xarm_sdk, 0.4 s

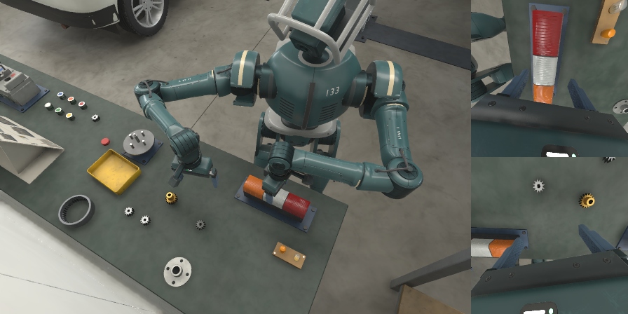R 376 -318 172, 0 0 -100, -4 -100 0, 110. L 354 -60 139, 0 1 -100, 90 -44 -1, 78. Base. Camera 767 -64 975, -52 -16 -84, -19 98 -6
right.set_servo_cartesian([375.5, -317.5, 171.6, -180.0, -0.2, -2.3])
right.set_gripper_position(850)
left.set_servo_cartesian([353.5, -59.7, 139.5, -179.5, -0.4, 63.6])
left.set_gripper_position(603)
base.move(0.0, 0.0, 0.0)

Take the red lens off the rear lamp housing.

right.set_servo_cartesian([375.4, -317.7, 171.4, -180.0, -0.2, -2.3])
left.set_servo_cartesian([342.1, -61.9, 131.7, -179.6, -0.4, 71.5])
base.move(-0.1, 0.0, 0.0)
